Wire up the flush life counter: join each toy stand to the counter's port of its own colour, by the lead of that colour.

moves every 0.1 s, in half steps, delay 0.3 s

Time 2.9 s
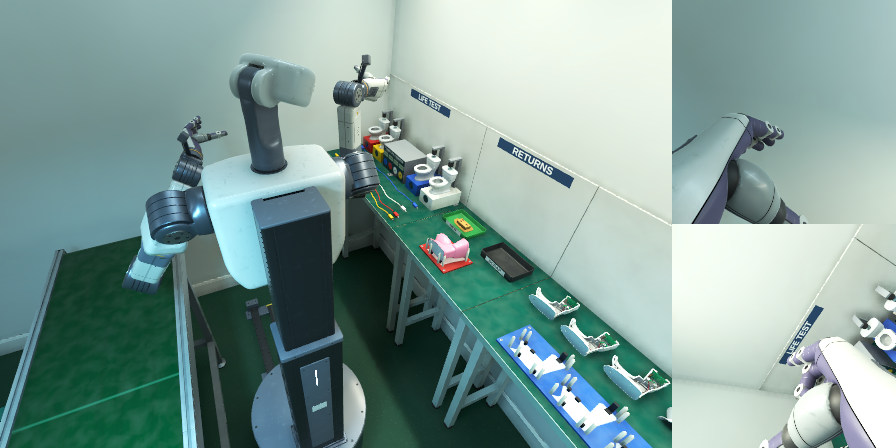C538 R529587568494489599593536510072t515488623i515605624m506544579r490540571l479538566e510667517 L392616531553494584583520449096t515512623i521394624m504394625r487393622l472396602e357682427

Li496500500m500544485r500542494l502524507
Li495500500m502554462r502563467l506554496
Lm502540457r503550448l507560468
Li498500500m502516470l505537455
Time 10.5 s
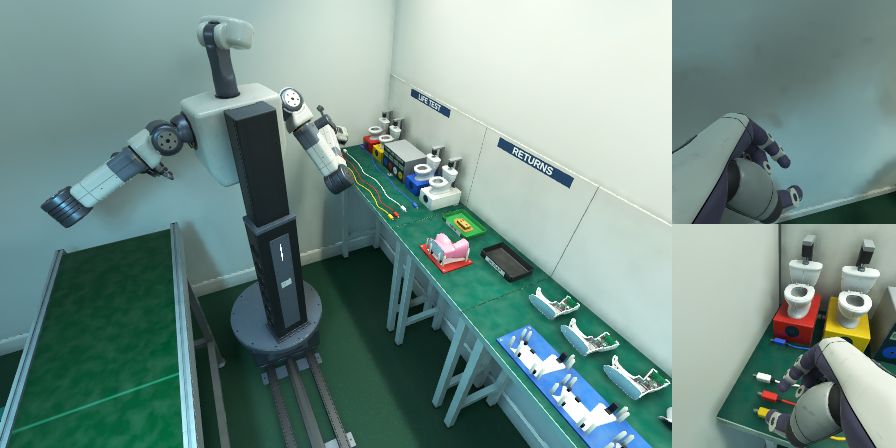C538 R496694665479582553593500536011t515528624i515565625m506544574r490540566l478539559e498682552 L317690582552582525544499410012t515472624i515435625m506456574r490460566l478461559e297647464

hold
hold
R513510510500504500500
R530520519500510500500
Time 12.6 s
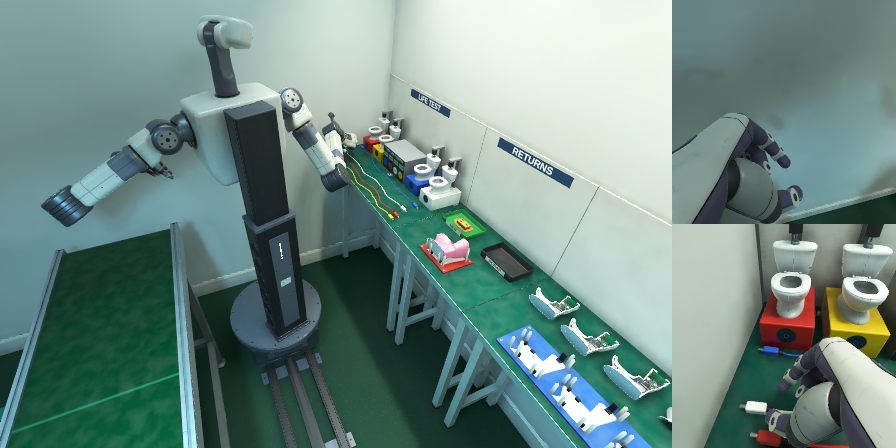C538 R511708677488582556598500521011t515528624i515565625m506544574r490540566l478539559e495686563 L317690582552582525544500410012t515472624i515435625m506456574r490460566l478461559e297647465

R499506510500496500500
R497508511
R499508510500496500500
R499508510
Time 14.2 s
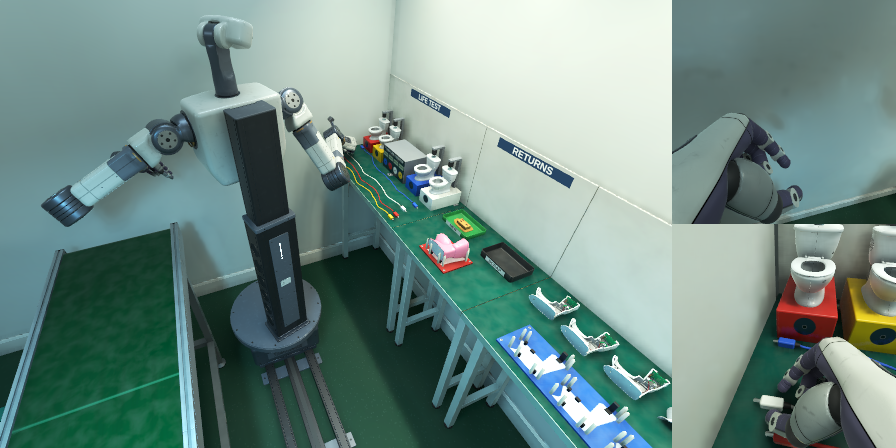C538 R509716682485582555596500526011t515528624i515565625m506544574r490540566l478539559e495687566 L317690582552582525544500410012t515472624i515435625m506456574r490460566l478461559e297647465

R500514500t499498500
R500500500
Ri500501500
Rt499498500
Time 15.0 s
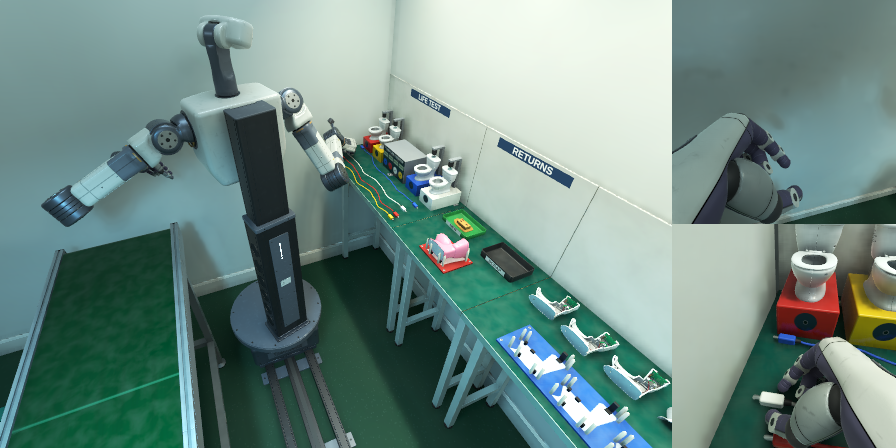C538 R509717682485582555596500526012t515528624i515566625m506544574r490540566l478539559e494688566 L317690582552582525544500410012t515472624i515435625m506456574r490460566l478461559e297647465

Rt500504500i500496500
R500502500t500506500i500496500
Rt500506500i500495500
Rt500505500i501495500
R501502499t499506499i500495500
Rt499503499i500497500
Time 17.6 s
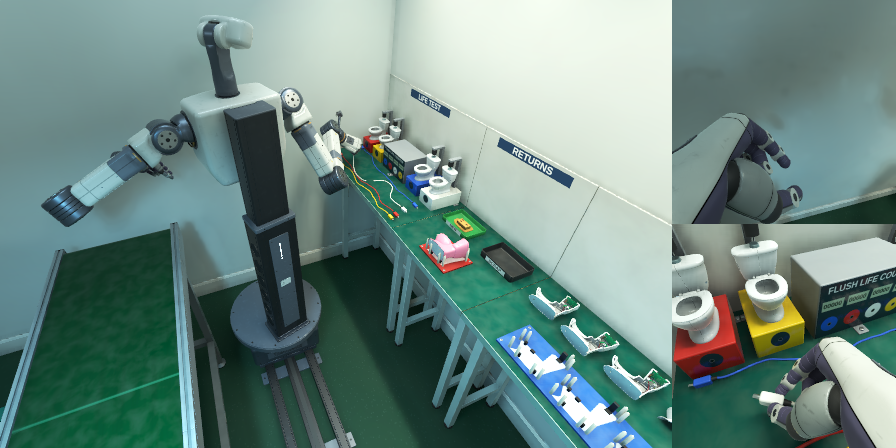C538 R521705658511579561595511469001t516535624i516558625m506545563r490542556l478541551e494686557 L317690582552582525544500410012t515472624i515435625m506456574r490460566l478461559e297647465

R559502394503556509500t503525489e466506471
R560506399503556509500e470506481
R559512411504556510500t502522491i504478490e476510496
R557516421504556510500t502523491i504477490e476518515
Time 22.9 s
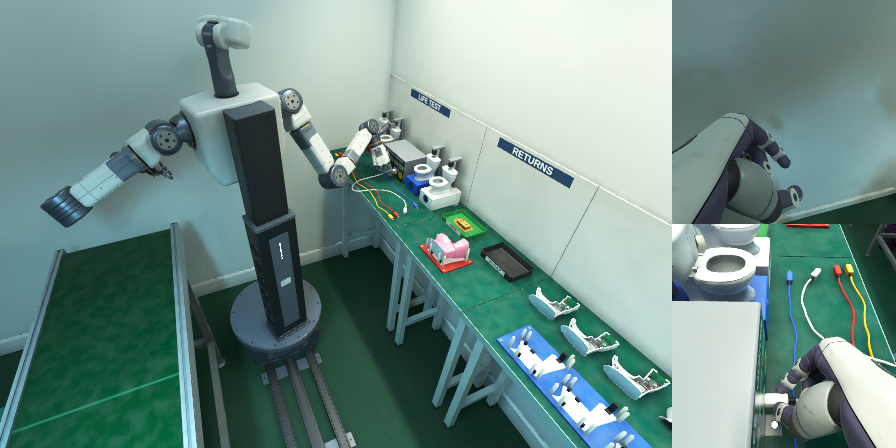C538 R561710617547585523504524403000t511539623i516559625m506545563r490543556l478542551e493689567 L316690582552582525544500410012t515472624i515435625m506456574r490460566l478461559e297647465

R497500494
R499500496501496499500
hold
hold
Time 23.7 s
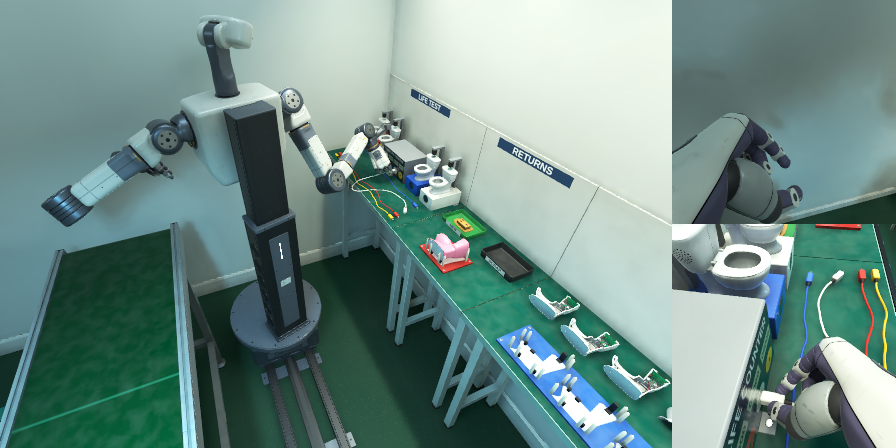C538 R560710616546582533522526406000t517537624i516558625m506545563r490543556l478542551e490688558 L317690582552582525544500410012t515472624i515435625m506456574r490460566l478461559e297647465

Rt501494500i499507500m500500501r500500501l500499501
Rt500493500i499508500m500499505r500500503l501498503
Rt499495500i499504500m500499504r500499503l501498506
R500500500t499498500m500499507r500498506l500499503
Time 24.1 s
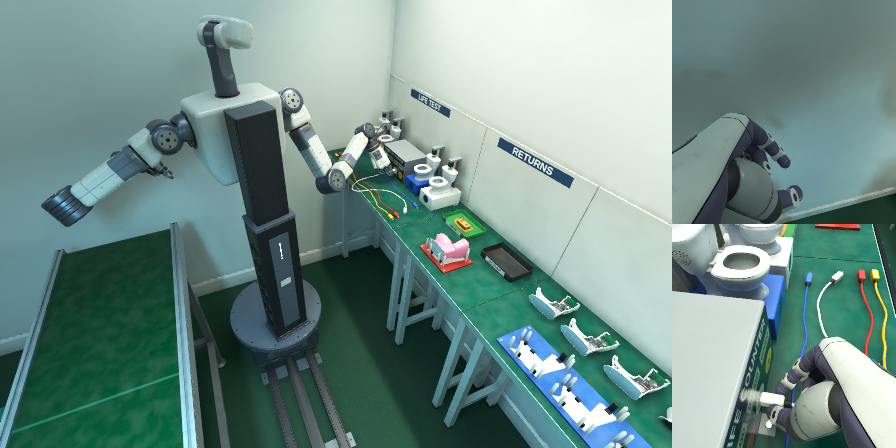C538 R560710616546582533522526406004t516533624i516560625m506545563r490543556l478542551e490688558 L317690582552582525544500410012t515472624i515435625m506456574r490460566l478461559e297647465

Rt499500500m500500504r500499504l501498503
Rm500501504r500500504l501499503
R496494499m500500502r500500502l501499503
R484482496m500500502r500500502
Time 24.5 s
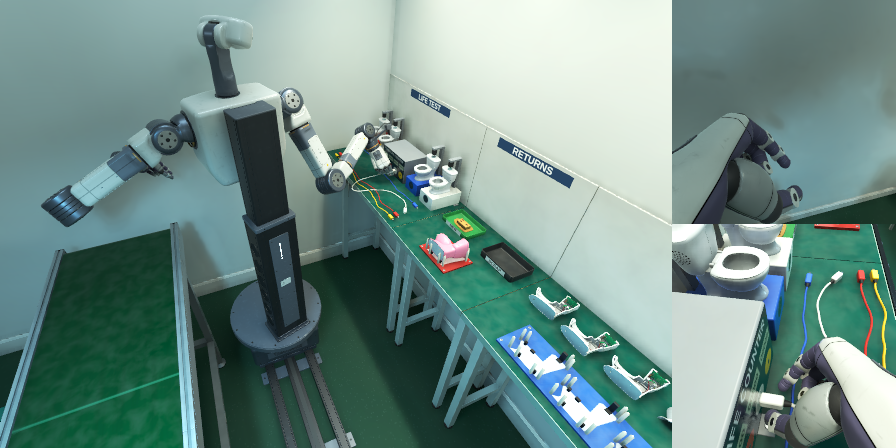C538 R560710616546582533522526406013t516527624i515566625m507544568r490541560l478540555e490688558 L317690582552582525544500410012t515472624i515435625m506456574r490460566l478461559e297647465

R469466497499492499500m500500502r500500502l500500501
R453456512494472494500m500500502r500500502e502488467
R443452534492452489500r500499501l500500501e509480458
R443460559489440486500e517478466
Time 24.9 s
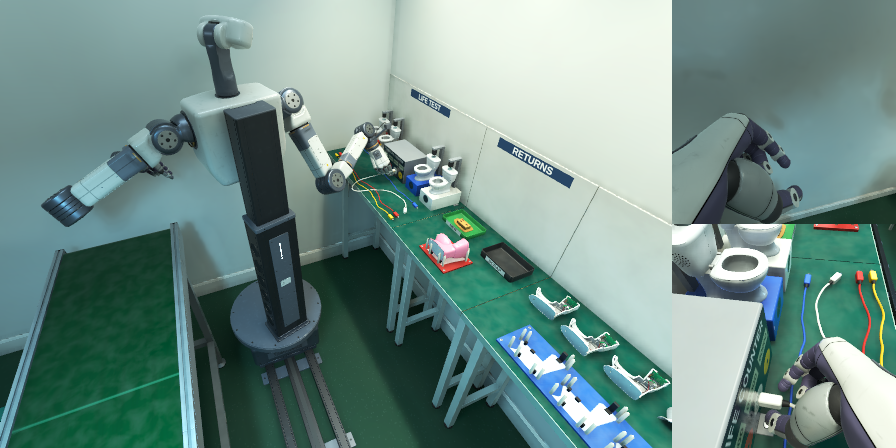C538 R559709616546582533522526406012t515527624i515566625m507544572r490541564l479539559e490688557 L317690582552582525544500410012t515472624i515435625m506456574r490460566l478461559e297647465

R449476576489438486500e523480483
R457494590489438486500e530480499
R465508596489438486500e532480504
R477522593489438486500e535478504
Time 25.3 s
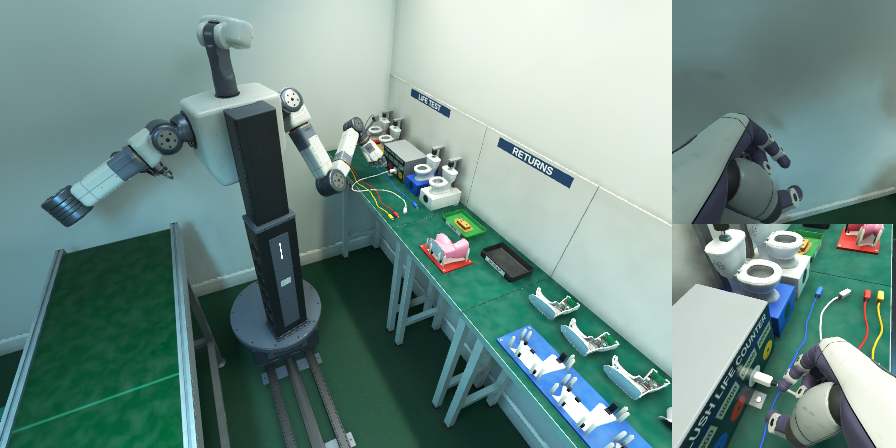C538 R549700621542581541547519414012t515527624i515566625m507544573r490540566l479539560e491685551 L317690582552582525544500410012t515472624i515435625m506456574r490460566l478461559e297647465

R485532585490442487500e534478503
R495536564493450490500e528478497
R501532544496464493500e521482496
R505526525496480496500e511492500
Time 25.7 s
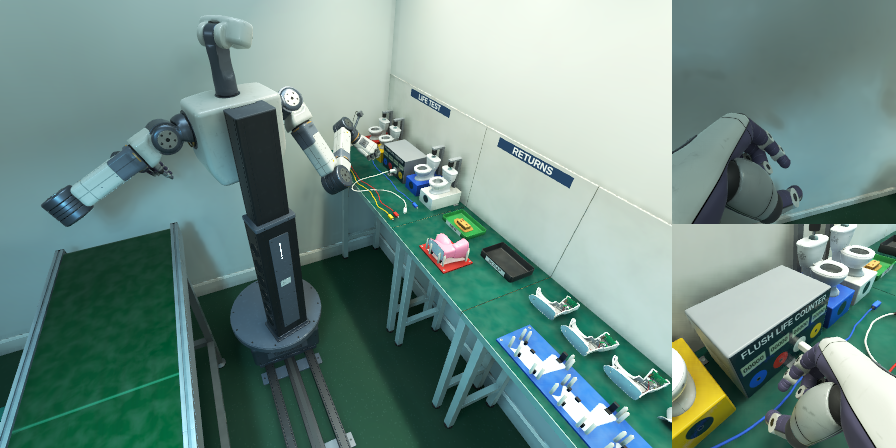C538 R542701639531581549579507439012t515527624i515566625m507544574r490540566l479539560e497682552 L317690582552582525544500410012t515472624i515435625m506456574r490460566l478461559e297647465

R506518517499492499500e504500507
R503510509
hold
hold
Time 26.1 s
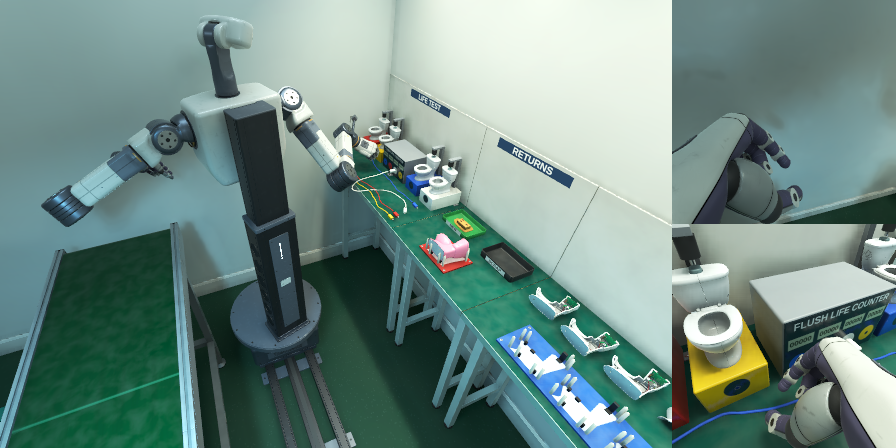C538 R541707650522582553592500462012t515527624i515566625m507544574r490540566l479539560e502678552 L317690582552582525544500410012t515472624i515435625m506456574r490460566l478461559e297647465

R501500499
hold
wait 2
R501500499
hold
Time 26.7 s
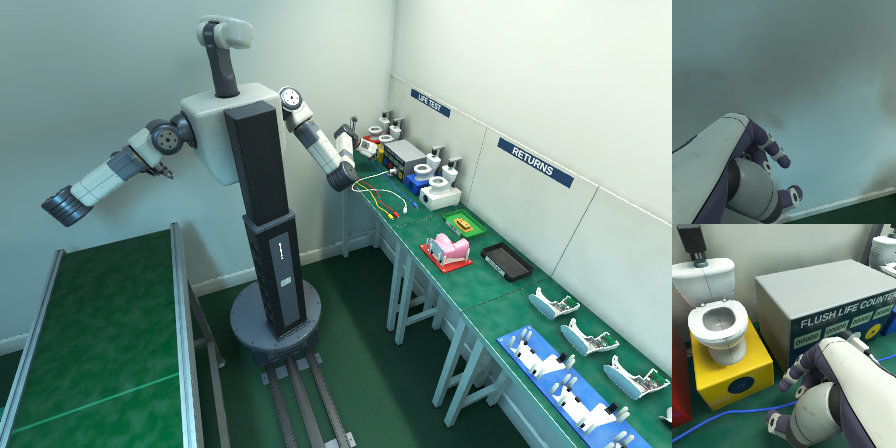C538 R541709651521582553593500462012t515527624i515566625m507544574r490540566l479539560e502679552 L317690582552582525544500410012t515472624i515435625m506456574r490460566l478461559e297647465

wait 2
R504504516
R508510531
R510524535
R508538528501500499500e498510524
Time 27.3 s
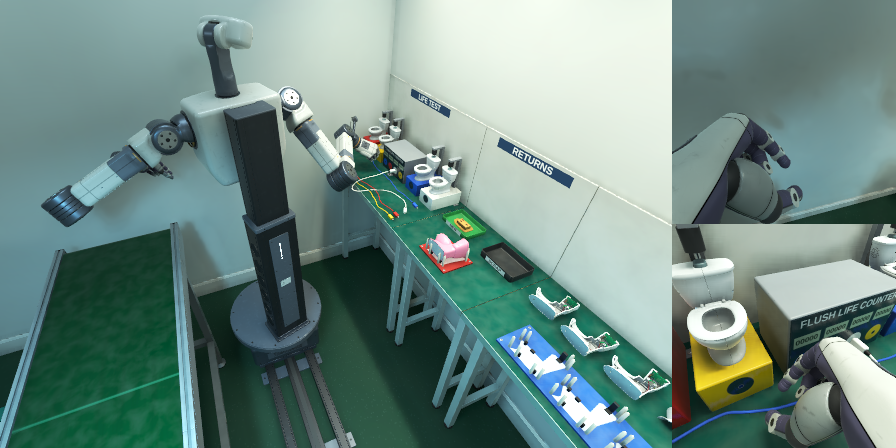C538 R541709651522582553593500462012t515527624i515566625m507544574r490540566l479539560e502679552 L317690582552582525544500410012t515472624i515435625m506456574r490460566l478461559e297647465

R504540516e496508513
R501532507e494506506
R500520500e496504501
R500514500
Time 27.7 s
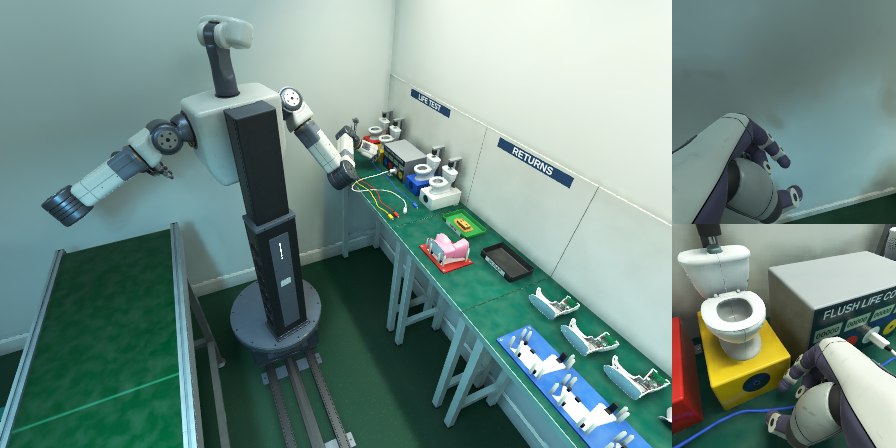C538 R543714657522582553593500462012t515527624i515566625m507544574r490540566l479539560e502680557 L317690582552582525544500410012t515472624i515435625m506456574r490460566l478461559e297647465

hold
hold
hold
Rt499504500i500495500
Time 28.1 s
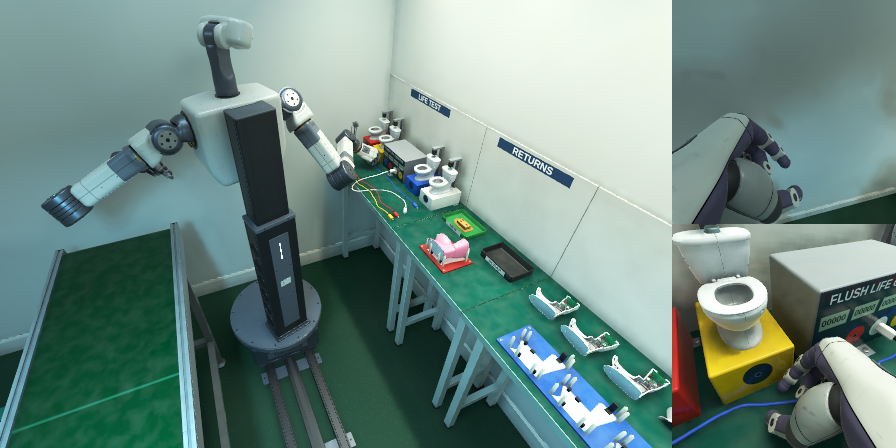C538 R543717657522582553593500462012t515528624i515566625m507544574r490540566l479539560e501681558 L317690582552582525544500410012t515472624i515435625m506456574r490460566l478461559e297647465

hold
Ri501494500
Rt500504500i501494500
Ri501494500
Rt499504500i500494500
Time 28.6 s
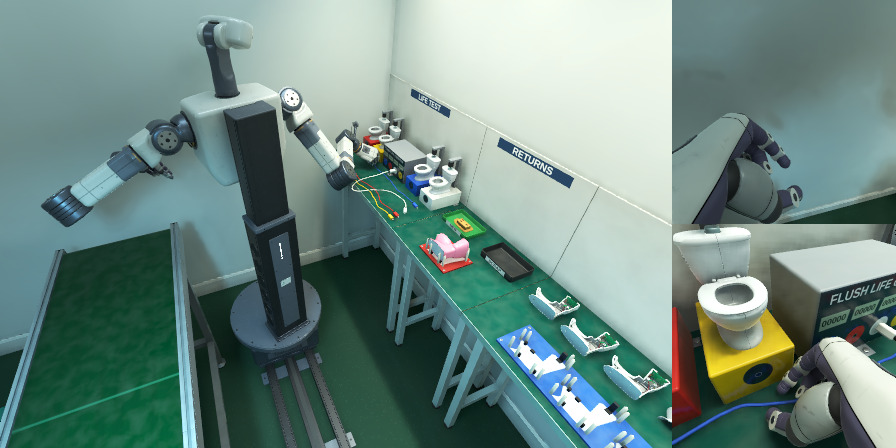C538 R543717657522582553593500462008t516530624i515562626m507544574r490540566l479539560e501681558 L317690582552582525544500410012t515472624i515435625m506456574r490460566l478461559e297647465

Rt499504500i501494500
Rt499505500i501495500
Rt499505500
Rt499506500
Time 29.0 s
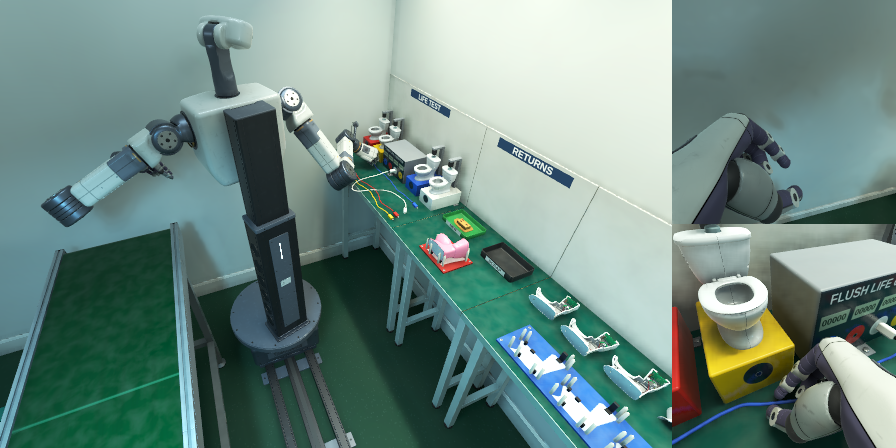C538 R543717657522582554593500462001t516533625i516555626m507544574r490540566l479539560e501681558 L317690582552582525544500410012t515472624i515435625m506456574r490460566l478461559e297647465

Rt498506500i500496499
Rt498507500i500496499
Rt498508499
Rt499509499
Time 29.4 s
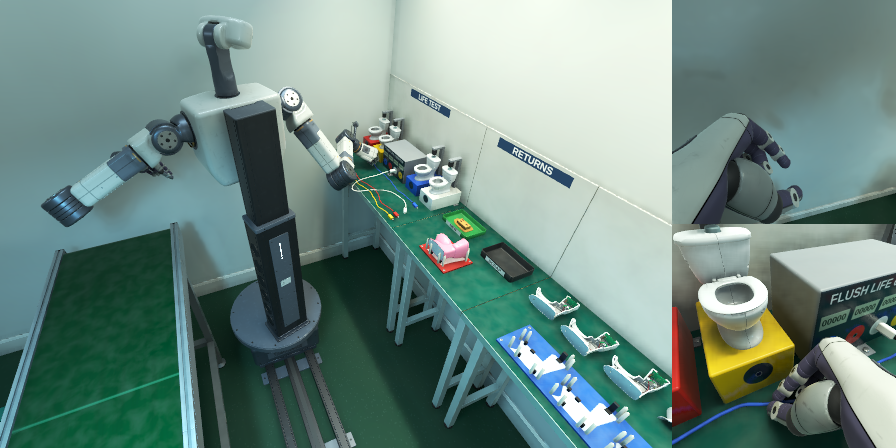C538 R543717657522582554593500462000t517537625i517551626m507544574r490540566l479539560e501681558 L317690582552582525544500410012t515472624i515435625m506456574r490460566l478461559e297647465

R496504496499498501500t499509497i501495498l500500499
R485504487499492501500t499514495i502489496m500500497r500500497l501500498
R472502474500486500500t499515495i502488496l501500497
R459500464500480500500t499516495i502488495m500500497r500500497
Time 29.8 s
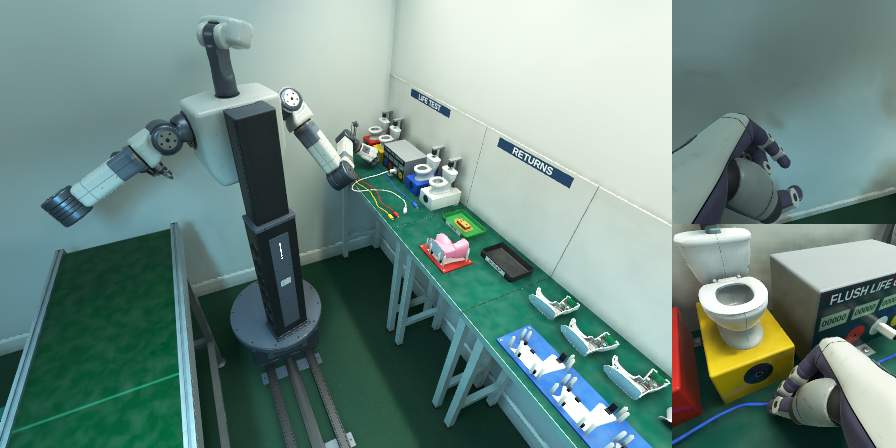C538 R543717657522582554593500462000t517540626i517551625m507544574r490540566l479539560e501681558 L317690582552582525544500410012t515472624i515435625m506456574r490460566l478461559e297647465

R454498456500476500500m500500497r500500497l501501497e493472428
R457498450500474500500i502487495m500500497r500500497e495462424
R464498452500476500500m500500497r500500497l500500498e493460428
R472500457500482500500m500500497r500500497l500500498e491466439
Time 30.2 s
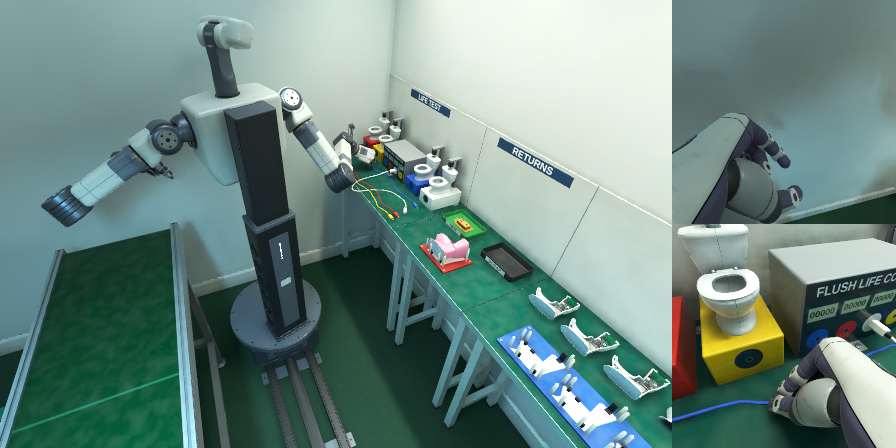C538 R537717652516582555596500472000t516541626i517551626m507544570r490540563l479539557e500680551 L317690582552582525544500410012t515472624i515435625m506456574r490460566l478461559e297647465

R480498466500486500500m500500497l500500498
R487498476500490500500m500500497r500501498l500501498
R492500486
Rm500501498r499501499l500501499
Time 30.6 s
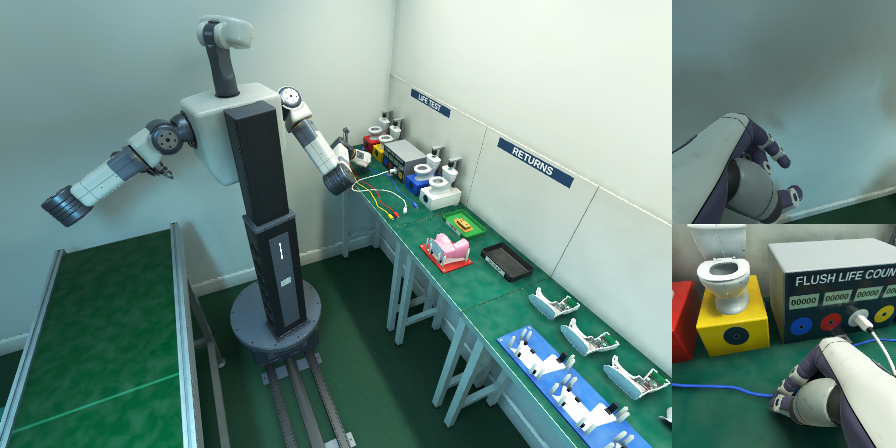C538 R530717643509582557599500485000t516542626i516552626m507544566r491540559l479539554e498673538 L317690582552582525544500410012t515472624i515435625m506456574r490460566l478461559e297647465

Rt499502499i500499500m500501500r499502500l500501500
Rt499500499m500500505r500500503l500500503
Rt500502498i501498499m500499507r500499505l500499505
Rt500504498i501497499m500499506r500499505
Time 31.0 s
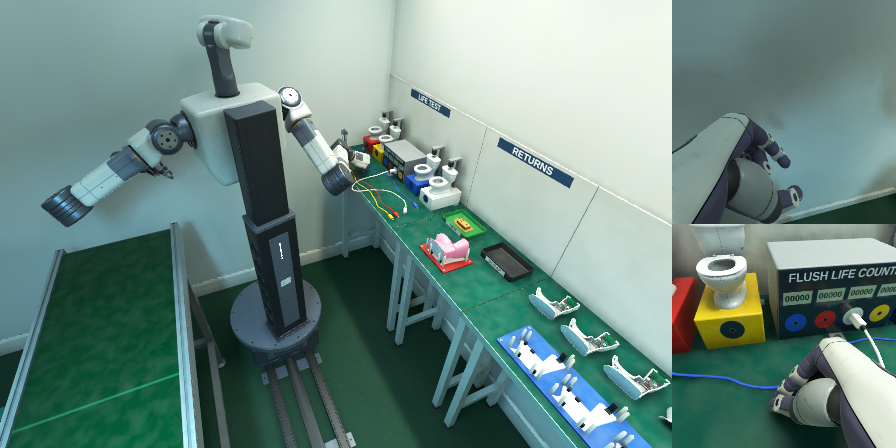C538 R529717641507582557599500489000t516542626i516552626m507545563r490541557l479541552e497670533 L317690582552582525544500410012t515472624i515435625m506456574r490460566l478461559e297647465

Rt500505498l501499503
Rt500503499i500501500m500500502r500500502
Ri500502500m500500502r500500502l501500502
Rm499500503r500500502
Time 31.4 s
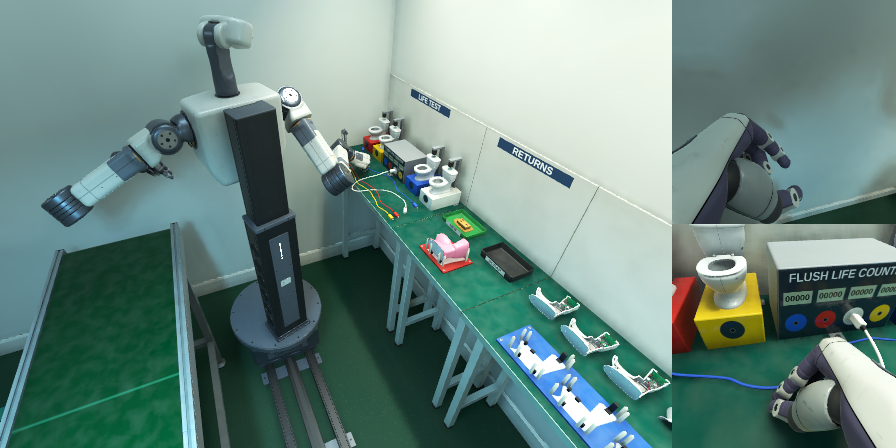C538 R529717641507582557599500489000t515539625i517550625m507543571r490540563l478539557e497670533 L317690582552582525544500410012t515472624i515435625m506456574r490460566l478461559e297647465

Rt499503499l500500501
Rm500500501r500500501l500500501
hold
hold
Rt500504499
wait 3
R499484507500502500500t500503499
R497466520500506500500t500499499i499506501
R498452549500512500500t499492499i498513501e524524558
R497450576500516500500t500489499i498517500e530536594
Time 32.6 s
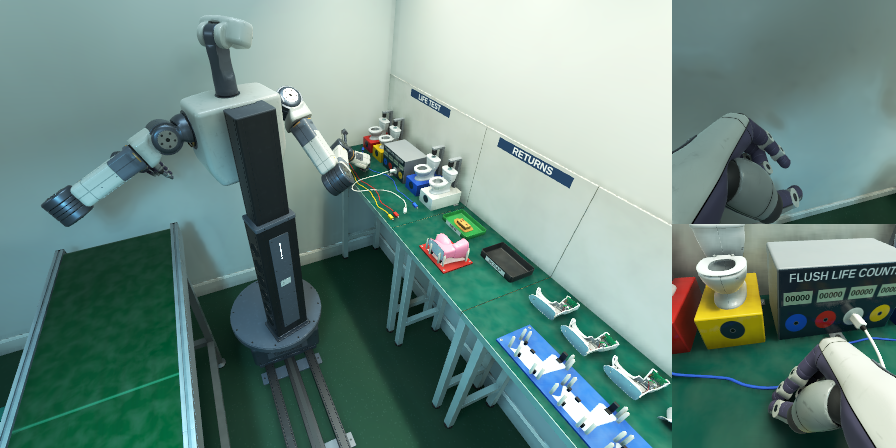C538 R529717641507582557599500489000t515538625i517550625m506543574r490540566l479539560e497670533 L317690582552582525544500410012t515472624i515435625m506456574r490460566l478461559e297647465

R499456596500516500500e532542620
R501468603499516501500t500495500i499506499e523540632
R503482609499516501500i499502500e516534636
R503494606500516500500e508526633
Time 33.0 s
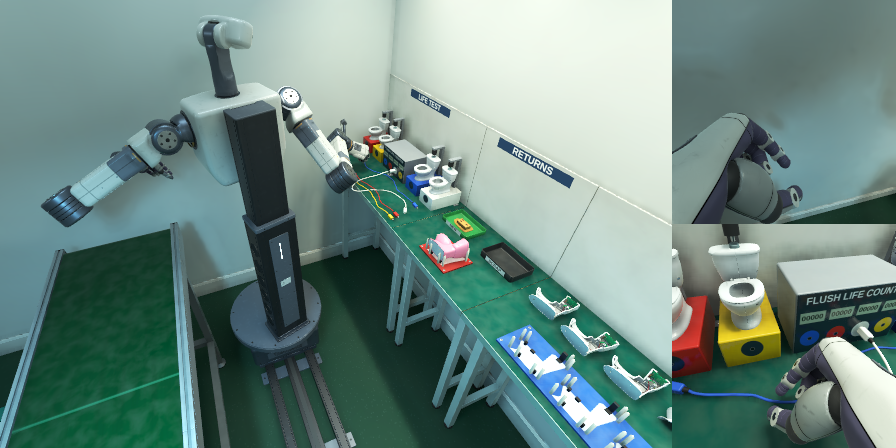C538 R528708651511582557598500481008t515530624i516563626m506543574r490540566l479539560e501674543 L317690582552582525544500410012t515472624i515435625m506456574r490460566l478461559e297647465

R505506591500514500500
R505514568500512500500
R505516542500508500500
R504516521
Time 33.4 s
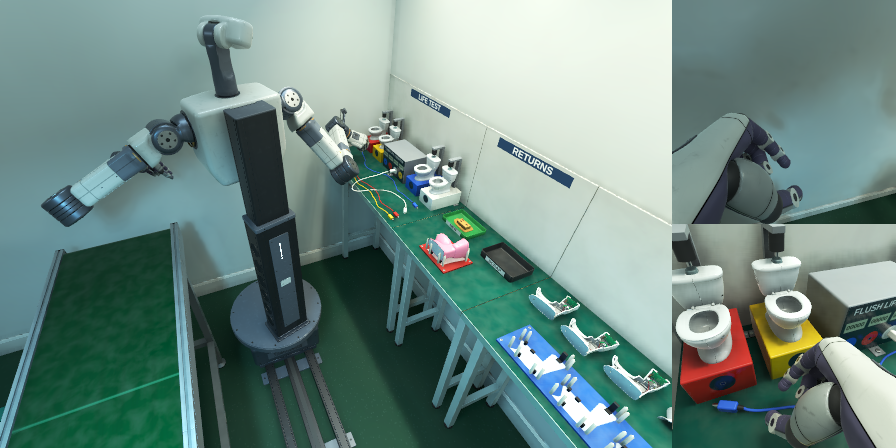C538 R529705671517582555596500471013t515527624i515567625m506543574r490540566l479539560e504681568 L317690582552582525544500410012t515472624i515435625m506456574r490460566l478461559e297647465

R503510509t500501500
hold
hold
hold
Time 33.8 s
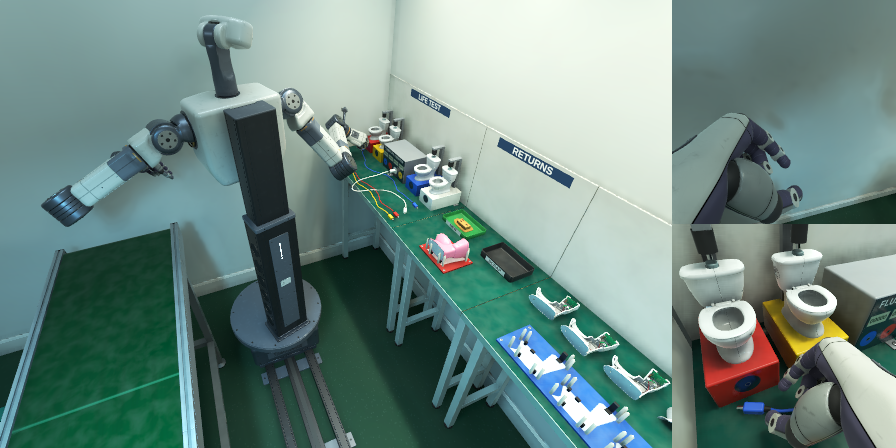C538 R530708679519582554594500466013t515527624i515567625m506543574r490540566l479539560e503683580 L317690582552582525544500410012t515472624i515435625m506456574r490460566l478461559e297647465

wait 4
R503504514500498500500
R507510530499494499500
R510524535500492497500
R507538527501492499500e503496511
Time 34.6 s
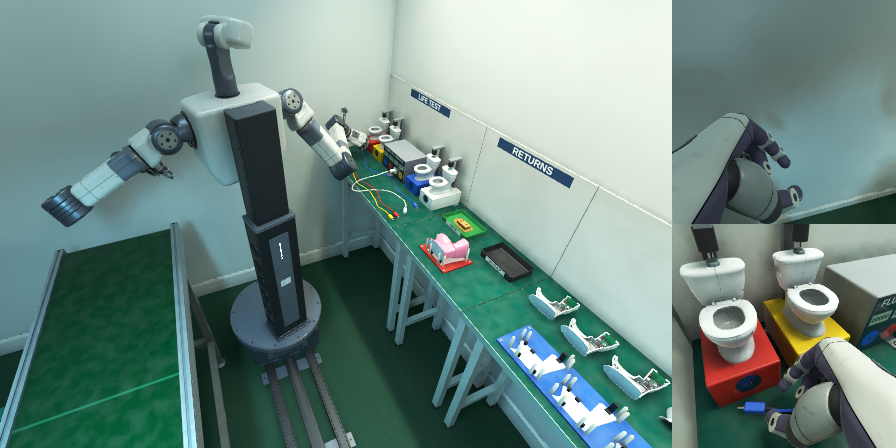C538 R530708680519582554594500466012t515528624i515567625m507543574r490540566l479539560e503683580 L317690582552582525544500410012t515472624i515435625m506456574r490460566l478461559e297647465

R506540514
R503532506500498500500
R500520500
R500514500
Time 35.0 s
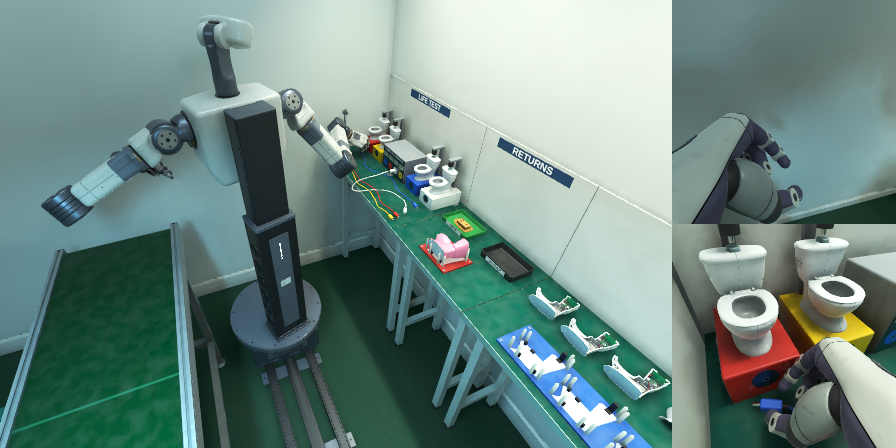C538 R532714686517582555596500471012t515528624i515567625m507543574r490540566l479539560e503683584 L317690582552582525544500410012t515472624i515435625m506456574r490460566l478461559e297647465

R500506500
hold
hold
Rt499504500i500496500
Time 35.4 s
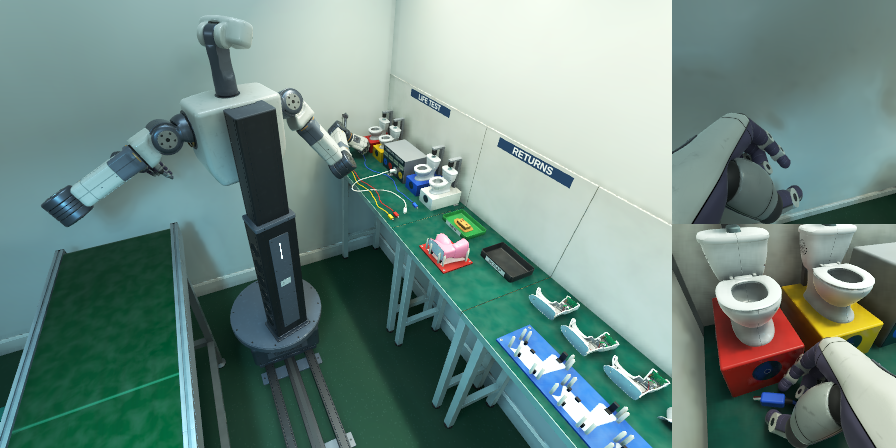C538 R532717686517582555596499471012t515528624i515567625m507543574r490540566l479539560e502683584 L317690582552582525544500410012t515472624i515435625m506456574r490460566l478461559e297647465

R500502500
Rt500505500i501495500
Rt500505500i501495500m500500501
Rt499505500i500495500
Rt499505500i500495500
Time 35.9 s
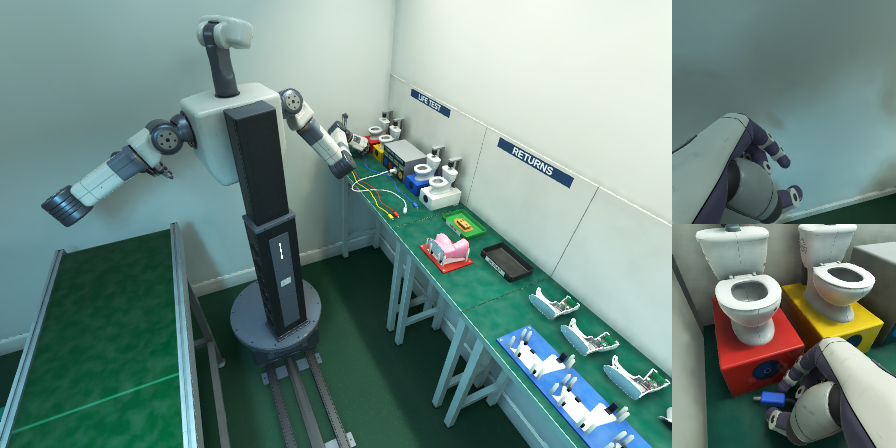C538 R532717686517582555596500471008t516530625i515563626m507543574r490540566l479539560e502683584 L317690582552582525544500410012t515472624i515435625m506456574r490460566l478461559e297647465

Rt499502500i500498500
Rt500511496i502490496m500500498r500500499l500500499
Rt501520492i504480492m500500497r500500497l500500497
Rt501524490i504478490m500500497l501500497
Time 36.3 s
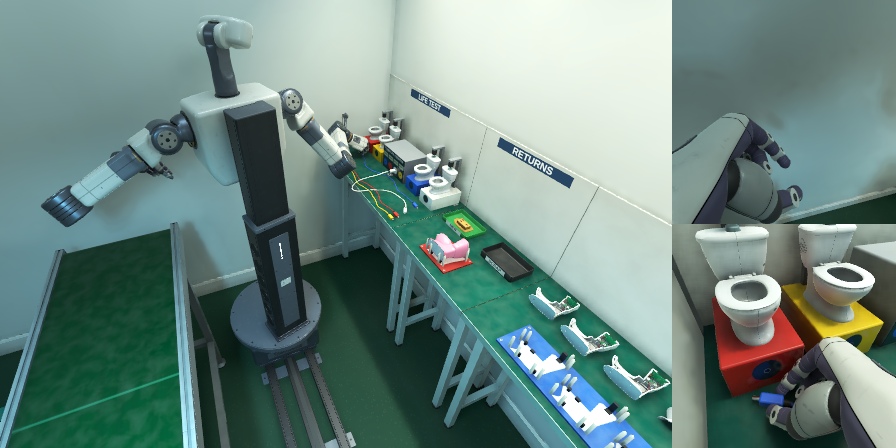C538 R532717686517582555596500471003t516534625i516559626m507543575r490540566l479539560e502683584 L317690582552582525544500410012t515472624i515435625m506456574r490460566l478461559e297647465

R500502500t500515494i501486494m500500497r500500497
Rt500511497i500489496m500500497r500500497l501501498
R499500499m500500497l501500498
R493486496t500512496i502487495m500500497r500500497l500500498
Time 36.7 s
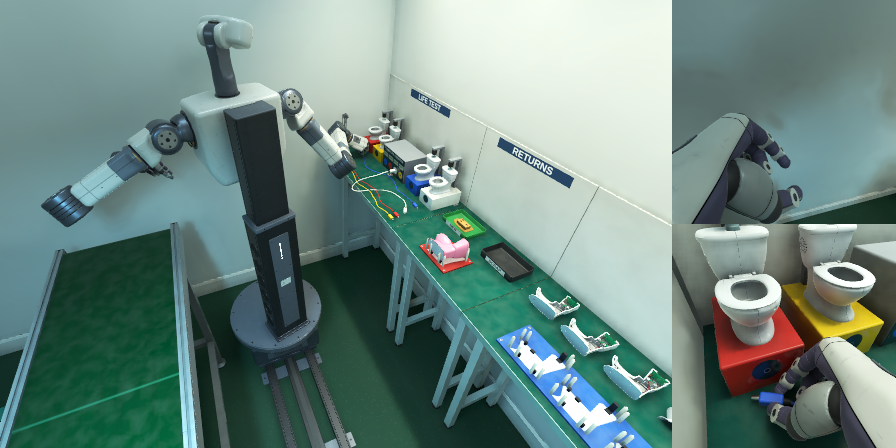C538 R532718686517582555596500471000t516536624i518558625m507543572r490540563l479539557e502683584 L317690582552582525544500410012t515472624i515435625m506456574r490460566l478461559e297647465

R487472490500502500500t500511496i502488496m500500497l500500498
R483460477503512503500m500500497r500501497l500500498
R480456460506526506500m500500497l500501498e486510494
R482456436507540510500m500500497e476518490
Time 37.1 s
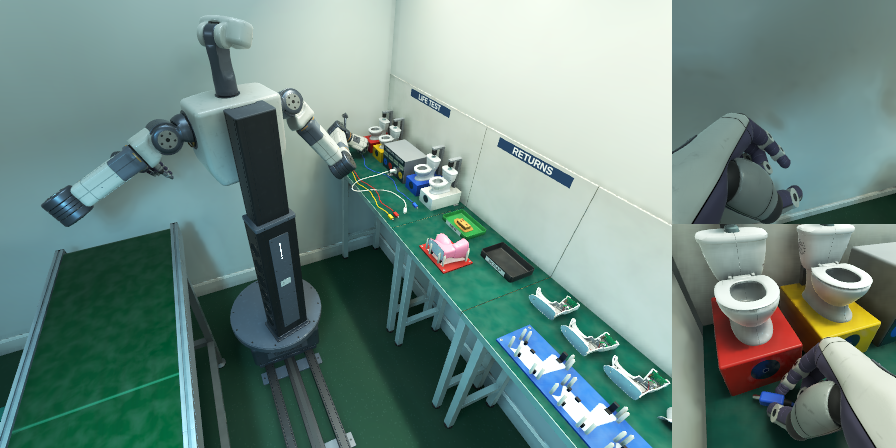C538 R531716685517582555596500471001t516535624i516558625m507544568r490540560l479540554e502683583 L317690582552582525544500410012t515472624i515435625m506456574r490460566l478461559e297647465

R486460415508552511500t501514495i502486494m500501498r499501498l500501499e466524483
R498470395508558511500t501517494i502483493l500501499e459526470
R508478386510558513500t502519493i503481492m500501499r500501499e459524462
R521486379510558513500t502522491i504479491r500501499e461520454
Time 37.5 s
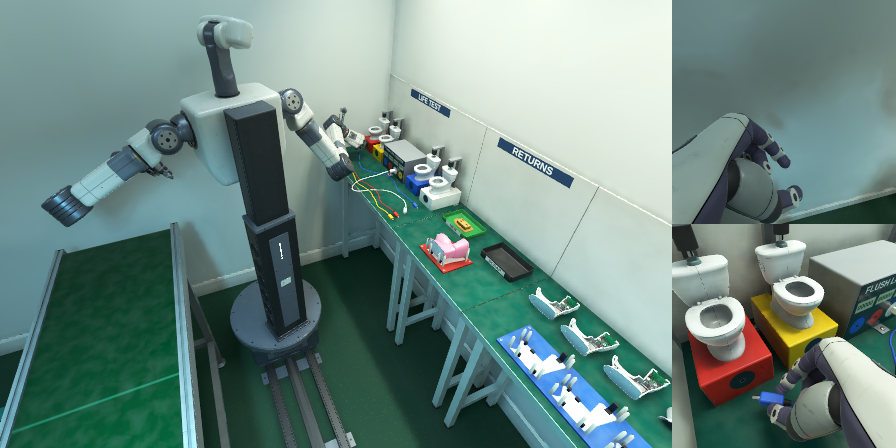C538 R528708676524581554588505454001t516535624i517558625m507544564r490541557l479541552e500685582 L317690582552582525544500410012t515472624i515435625m506456574r490460566l478461559e297647465

R532494379510560513500t502524490i504477490e447526460
R543504387508560511500t502525489i504475488e437528476
R547516400508558511500r500501500e445524490
R546522427507550510500e467514501
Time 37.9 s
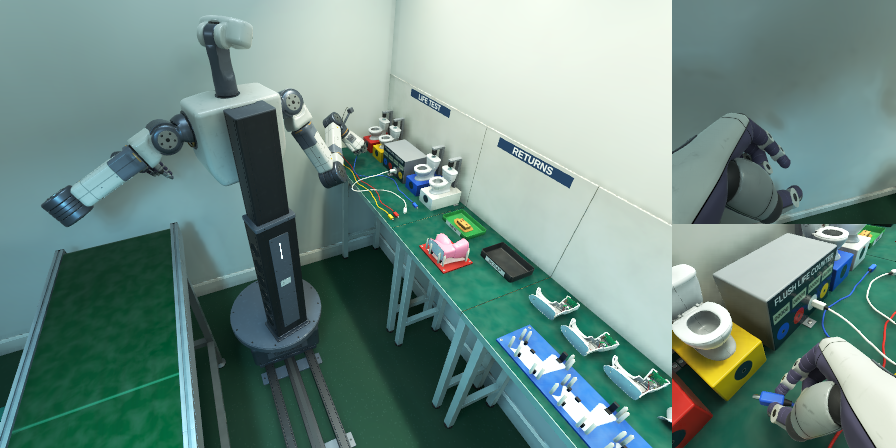C538 R530704654536580548564516425001t516536624i516558625m507545563r490542556l478541551e492690574 L317690582552582525544500410012t515472624i515435625m506456574r490460566l478461559e297647465

R541526456506538509500e486506508
R534526480503522503500t502517494i502481493
R525526495t501510497i500488496
R516516499500502500500
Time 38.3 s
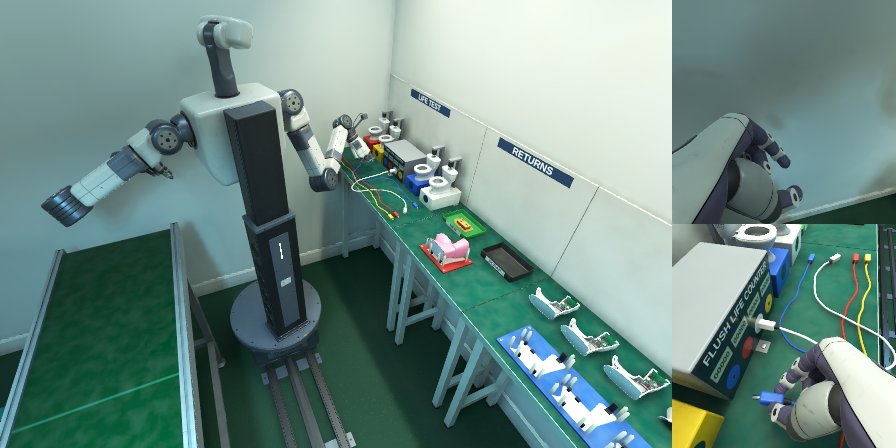C538 R539706636545581538532525409000t516536624i518558625m507545563r490543556l478542551e482694571 L317690582552582525544500410012t515472624i515435625m506456574r490460566l478461559e297647465

Rt502511497
Ri502489496
hold
hold
